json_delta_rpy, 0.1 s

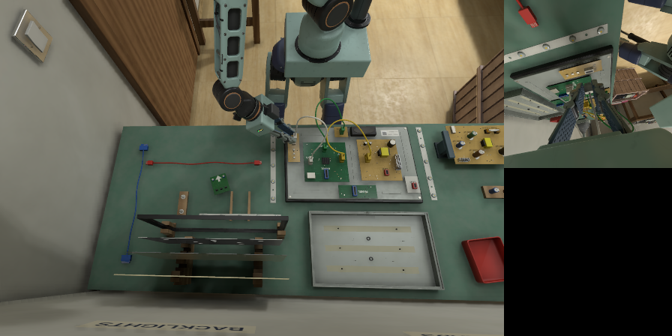R 315 -86 101, -1 61 -79, -100 -3 0, 19. Base. Camera 732 -149 880, -36 -7 -93, -4 100 -5

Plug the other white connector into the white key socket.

{"arm": {"position": {"x": -0.9, "y": 0.2, "z": -4.5}, "grip": 0.07}}
